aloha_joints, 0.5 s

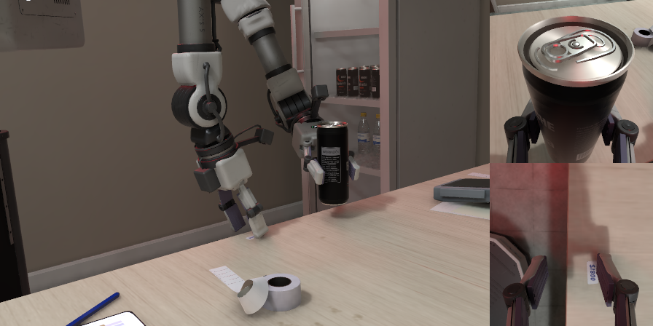R joints 99 -11 101 -30 21 -8, 522 -140 14, 25 20 -95, 75 -66 6, 51. L joints 85 -14 61 117 -53 23, 667 -72 85, 38 -84 -38, -91 -41 0, 50. Torso joints 773. Camera 706 -997 311, -20 96 -21, 98 19 -6
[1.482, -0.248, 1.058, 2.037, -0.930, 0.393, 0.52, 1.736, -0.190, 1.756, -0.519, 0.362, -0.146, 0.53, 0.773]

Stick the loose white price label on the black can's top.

[1.481, -0.247, 1.052, 2.032, -0.928, 0.401, 0.44, 1.707, -0.180, 1.723, -0.572, 0.348, -0.100, 0.51, 0.772]
